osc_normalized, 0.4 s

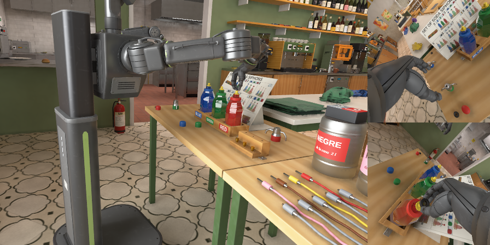R 563 -226 976, -1 1 -100, 25 97 1, 17, tips 13 23 105, 21 53 106, 5 52 105, -9 35 48, -18 35 43. L 543 301 1052, 0 0 -100, -93 36 0, 63, tips 13 -2 105, 20 -77 105, 5 -77 105, -8 -34 55, -18 -33 50. Base. Camera -359 -973 1123, 61 75 -28, 78 -62 5

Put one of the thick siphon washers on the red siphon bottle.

[0.002, 0.002, -0.055, 0.000, 0.000, 0.000, 0.95, 0.000, 0.000, 0.000, 0.000, 0.000, 0.000, 0.000, 0.000, 0.000, 0.000, 0.000, 0.000, 0.000, 0.000, 0.000, 0.000, 0.000, 0.000, 0.000, 0.000, 0.000, -0.56, 0.000, 0.000, 0.000, 0.000, 0.000, 0.000, 0.000, 0.000, 0.000, 0.000, 0.000, 0.000, 0.000, 0.000, 0.000, 0.000, 0.000, 0.000]
